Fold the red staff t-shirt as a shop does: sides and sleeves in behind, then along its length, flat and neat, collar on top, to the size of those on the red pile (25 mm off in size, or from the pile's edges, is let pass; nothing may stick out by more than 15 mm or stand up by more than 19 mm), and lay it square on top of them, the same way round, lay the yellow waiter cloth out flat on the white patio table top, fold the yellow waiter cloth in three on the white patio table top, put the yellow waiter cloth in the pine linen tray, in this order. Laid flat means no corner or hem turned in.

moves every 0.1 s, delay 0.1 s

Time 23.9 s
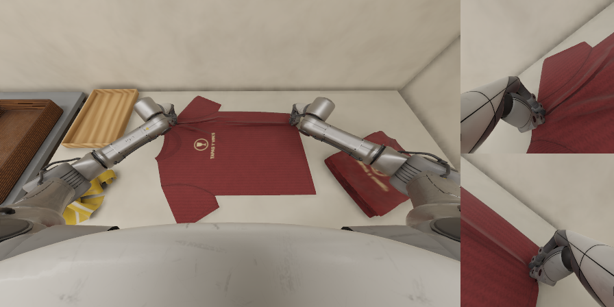C561 R581666389500600502500498600000t517540635i525552635m508552636r489551631e625602286 L428666389500600502499502400000t517459634i525447635m508445636r489449632e384611286 E500560

Rt505538481 Lt505463481
Rt505538481 Lt505463481
Rt505538481 Lt505463481
R500502499t505538481 L499501499t505463481
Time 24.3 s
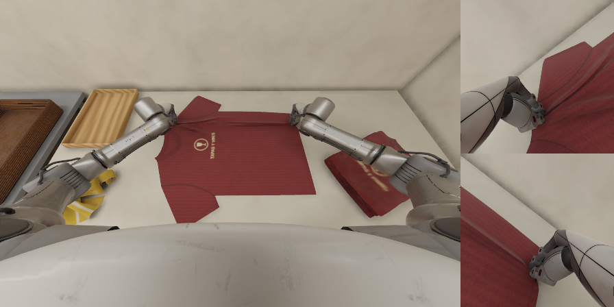C561 R581666389500600502500498600000t517540635i525552635m508552636r489551631e625602286 L428666389500600502499502400000t517459634i525447635m508445636r489449632e384611286 E500560

R500500499t505538481 L499500499t505463481
R500496499t505538481 L500496499t505463481
R500491499t505538481 L500490499t505463481
R500484499t505538481i494480490 L500484499t504465482
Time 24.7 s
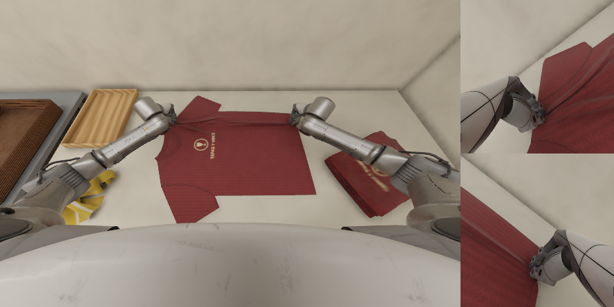C561 R581665388500600502500498600000t517540635i525553635m508552636r489551631e626601285 L428664389500600502499502400000t518455633i525447635m507449634r489449632e383611285 E500560

R500478498t505538481 L500479498500500501500t504468483
R500474498t505538481 L500475498t504468483m499506497
R500472499t505538481 L500472499t504468483
R500471500t505538481 L500471500t504468483
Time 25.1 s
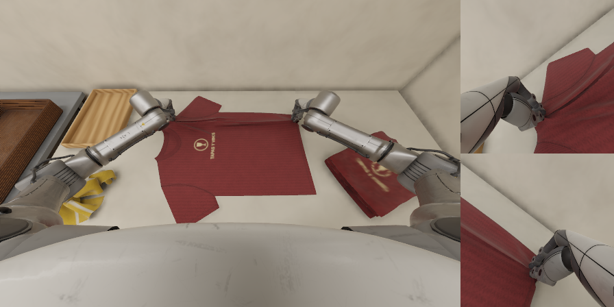C561 R581656388500600502500498600000t517540635i525553635m508552636r489551632e629596286 L428655388499600502500502400000t518454633i525447635m507452633r489449632e380607287 E500560

R500471500500500500500t505538481 L500472500501500500500t504468483
R500471499501500500500t505538481 L499471499502500500500t504468483
R500471499503500500500t505538481e507486503 L500471499502500500500t504468483e494488505
R500471499503500500500t505538481 L500471500503500500500t504468483e494488505
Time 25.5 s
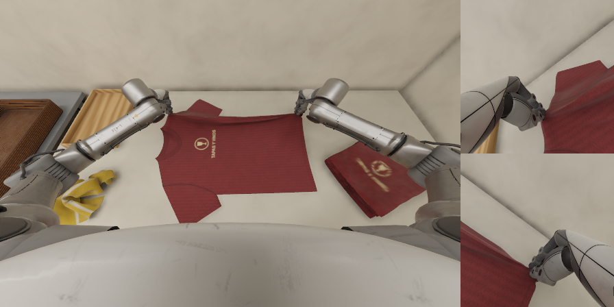C561 R581643388500600504501496600000t517540635i525553635m508552636r489551632e632591286 L428643388499600504500504400000t518454633i526447635m507452633r489449632e377602288 E500560

R501471500503500500500t505538481 L500471500504500500500t504468483
R500471500504500500500t505538481 L500471499504500500500t504468483
R500471500505500500500t505538481 L500472499504500500500t504468483
R500473499505500500500t505538481 L500473500505500500500t504468483
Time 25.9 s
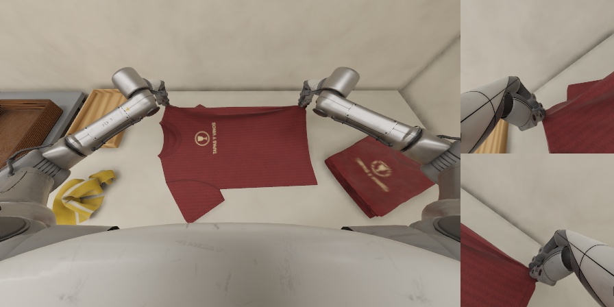C561 R582631388500600510501490600000t517540635i525553635m508552636r489551632e635586286 L428631389499599510500510401000t518454633i526447635m507452633r489449632e375599289 E500560

R500476499505500500500t505538481 L500475500505500500500t504468483
R500481500504500500500t505538481 L500481499504500500500t504468483
R499487500503500500500t505538481 L500488499503500500500t504468483m498506497
R500493500t505538481 L500493500t504468483
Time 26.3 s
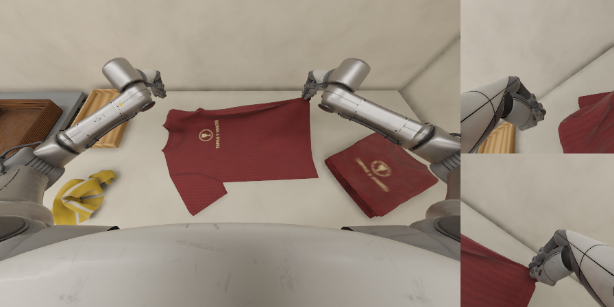C561 R581622389500599516501484599000t517540635i525553635m508552636r489551632e636584285 L429621390499599517500517401000t518453633i525447635m507452633r489449632e374597289 E500560

R500497499t505538481 Lt504469484
Rt505538481 Lt501487495i497509495m500497500r500496500
Rt505538481 Lt501489496i497509496m501496501
Rt505538481 Lt501483492i496513494m501498500
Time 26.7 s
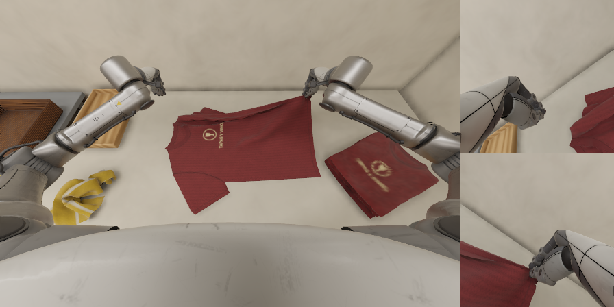C561 R581621389500599517501483599000t517540635i525553635m508552636r489551632e636584285 L429620390499598517500517402000t518451632i526444636m505452632r489447632e374597289 E500560

Rt505538481 Lt502478489i495517492m500502499
Rt505538481 Lt503487494i496512495m499500500
Rt505538481 Lt501497498i496506498m500498502
Rt505538481 Lt499505501i496501500m500495503
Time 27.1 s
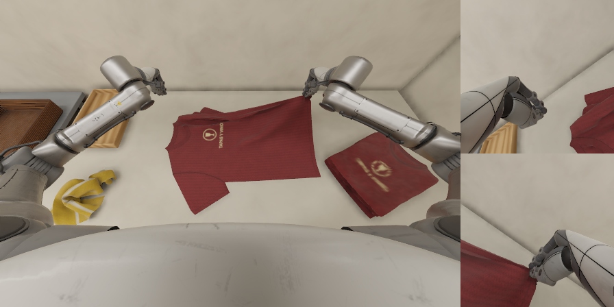C561 R581621389500599517501483599000t517540635i525553635m508552636r489551632e636584285 L429620390499598517500517402000t519449632i528444636m505451632r489445632e374597289 E500560

Rt505538481 Lt499505500m501496502
Rt505538481 Li499503499
Rt505538481 L500501499t499508501i501497500m500491502r500495500
Rt505538481 L501503500499500500500t497520502i502485502m500480504r500488500
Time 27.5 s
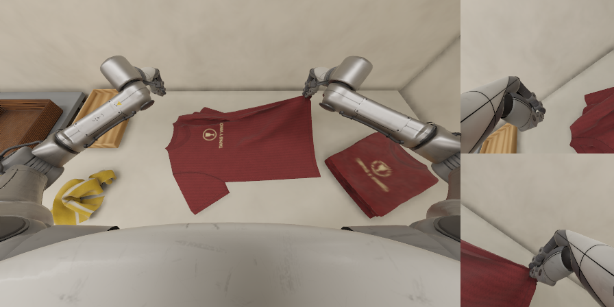C561 R581621389500599517501483599000t517540635i525553635m508552636r489551632e636584285 L429621390499598517500517402000t518453632i526444636m506450633r489445632e374597289 E500560

Rt505538481 L503508501t495529502i502475501m500468505r500477501
Rt505538481 L505512503498500499500t496524500i501477499m500480500r500476500
Rt505538481 L505516504497500499500i499485498m500486498
Rt505538481 L506518505497500500500t499505500i498493499m500494498
